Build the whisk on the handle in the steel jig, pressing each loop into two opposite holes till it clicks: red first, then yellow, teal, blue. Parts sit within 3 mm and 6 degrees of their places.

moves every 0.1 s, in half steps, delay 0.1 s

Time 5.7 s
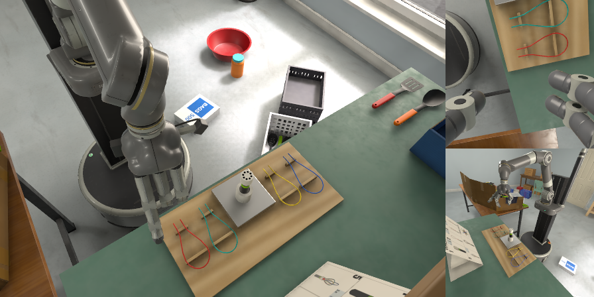C556 R469642323498600498518498402064t500452676i530539678m500539678r470622660e423548406

R516538484497576500500t500507499i500492499m500492499r500501499
R514540486497578500500t500504500i500499500m500499500r500503497
R514542488499576498500t500509499i500495499m500495499r500502498
R513542487497576497500t500518497i500490498m500490498r500499501
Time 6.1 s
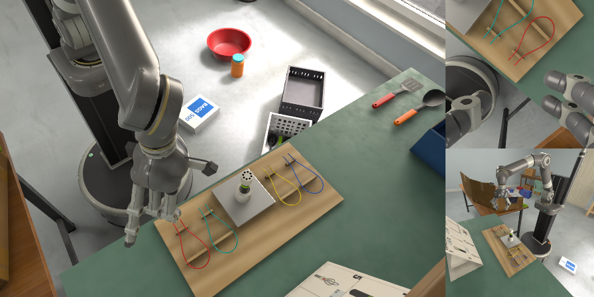C556 R472651319497600498459497409054t500458676i530535678m500535678r470621660e430553403

R511544488497576500500t500501500i500503500m500503500r500505496
R512546490497576500500
R512558490497574500500r500504496
R511574488497572500500
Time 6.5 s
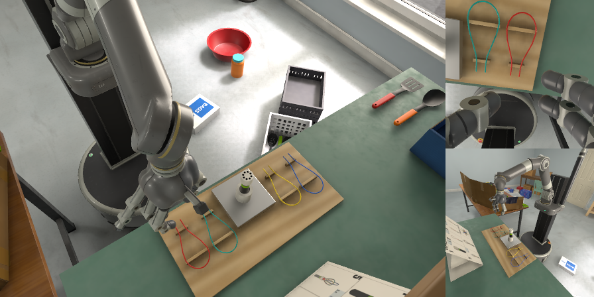C556 R475663317496600499411496454051t500462675i530537678m500537678r470623658e438558400

R511588488499552498500r500502498
R509592489499522498500r500503497
R505582493
R503566497r500505496
